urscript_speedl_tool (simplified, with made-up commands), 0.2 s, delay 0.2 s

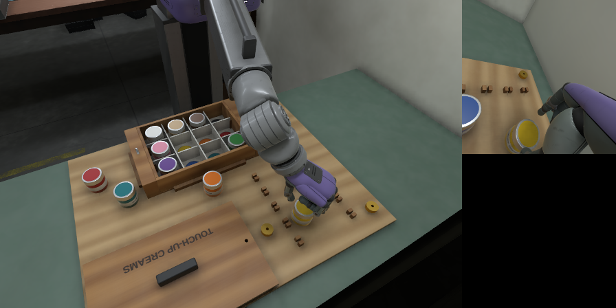R 166 498 300, 0 100 0, 95 0 -32, 33, tips 15 12 122, 15 83 123, 7 36 87, -9 31 78, -18 32 70. Base. Camera 1384, 0 75 66, 100 0 0

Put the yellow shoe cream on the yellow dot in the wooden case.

speedl(in_tool([0.001, -0.001, 0.041, 0.00, 0.00, 0.00]), a=5)
rq_move(180)
set_thumb([0.000, 0.012, 0.000])
set_index([0.000, -0.005, 0.000])
set_middle([0.000, 0.000, 0.000])
set_ring([0.000, 0.000, 0.000])
set_little([0.000, 0.000, 0.000])
set_base([0.000, 0.000, 0.00])
